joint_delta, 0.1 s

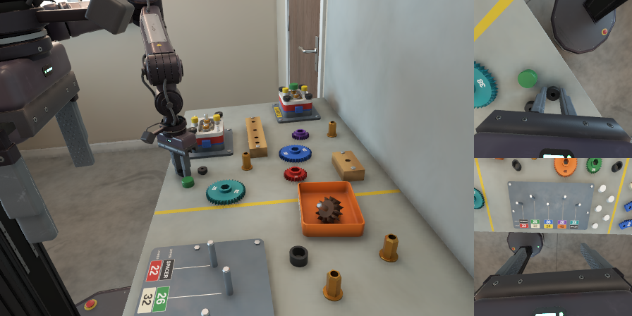R joints 14 136 -9 117 -74 43 113, 340 -437 313, 0 0 -100, 0 -100 0, 110. L joints 95 22 -117 107 -65 -3 36, 396 68 14, 0 0 -100, -68 74 0, 25. Torso joints 768. Base. Camera 483 -712 470, 8 87 -49, 99 -14 -9

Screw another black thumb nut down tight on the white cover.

R501500500500500500500500 L513507512514485511518490 B500500500
